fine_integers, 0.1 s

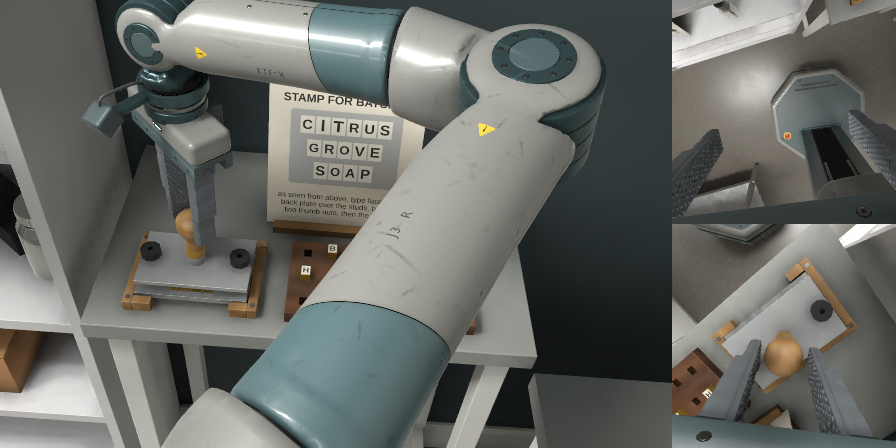R 552 -87 1008, 0 0 -100, 63 77 0, 46. L 331 161 1233, 0 0 -100, 0 -100 0, 128. Camera 6 -332 1611, 69 9 -72, 19 -98 6
55187,-8678,100779,10586,29572,-22,4640,33082,16149,123294,-31415,-1,33,12800

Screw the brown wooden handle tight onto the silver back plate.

55194,-8926,103370,10718,29532,43,4639,33080,16169,123287,-31419,-34,29,12800
